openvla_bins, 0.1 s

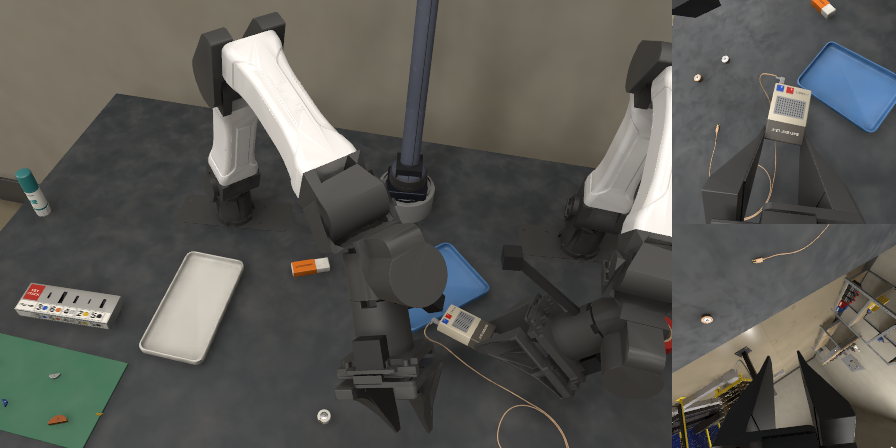R 82 213 622, 15 99 1, 90 -14 -41, 33. L 204 149 768, -59 46 66, 49 -45 75, 45. Camera 757, 0 -67 -75

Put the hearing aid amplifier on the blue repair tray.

123 128 127 128 129 129 114 122 117 139 137 137 132 120
